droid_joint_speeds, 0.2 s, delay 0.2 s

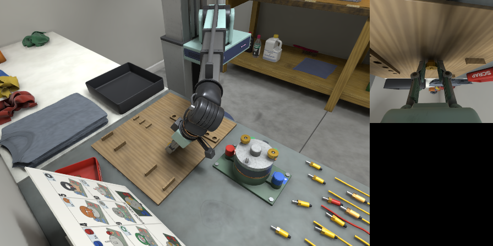R joints 55 91 166 166 -31 -104 111, 378 -672 35, -55 -9 -83, 17 -99 0, 27. Torso joints 546. Camera 762 -977 581, -53 51 -68, 73 68 -6

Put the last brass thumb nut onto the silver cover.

[0.00, 0.00, -0.001, 0.000, 0.00, 0.01, 0.00, 0.56, 0.000]
